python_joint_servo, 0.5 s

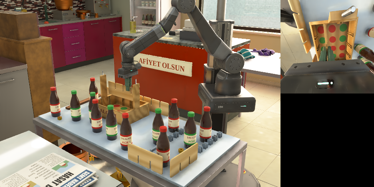R joints 80 48 73 0 59 -126, 92 -572 170, 0 0 -100, 71 -70 0, 4. Torso joints 499. Base. Camera 1703 -574 724, -94 4 -34, 5 100 -2
arm.servo_j([1.401, 0.838, 1.277, 0.002, 1.028, -2.191])
arm.gripper.move(0.004)
torso.move(0.499)
base.move(0.000, 0.000, 0.000)

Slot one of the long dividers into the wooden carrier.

arm.servo_j([1.400, 0.870, 1.293, -0.001, 0.973, -2.196])
arm.gripper.move(0.000)
